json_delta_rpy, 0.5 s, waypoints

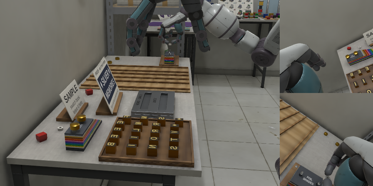R 637 -533 102, 2 0 -100, 100 3 2, 2, tips 24 41 134, 27 70 136, 9 55 83. L 580 468 291, 0 0 -100, -98 -20 0, 119, tips 22 14 152, 30 -130 154, 6 -130 154. Base. Camera 545 1114 415, 14 -93 -34, -99 -15 0

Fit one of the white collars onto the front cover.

{"right": {"position": {"x": -1.2, "y": 3.2, "z": -21.2}, "grip": 0.00, "thumb": {"thumb_x": 1.0, "thumb_y": 3.8, "thumb_z": -1.2}, "index": {"index_x": 0.6, "index_y": -3.7, "index_z": -1.8}, "middle": {"middle_x": 0.0, "middle_y": 0.0, "middle_z": -0.1}}, "left": {"position": {"x": 0.0, "y": -0.2, "z": -0.2}, "rotation": {"roll": 0.0, "pitch": -0.1, "yaw": 0.0}}, "base": {"forward": 0.1, "left": -0.1, "turn_left": 0.0}}
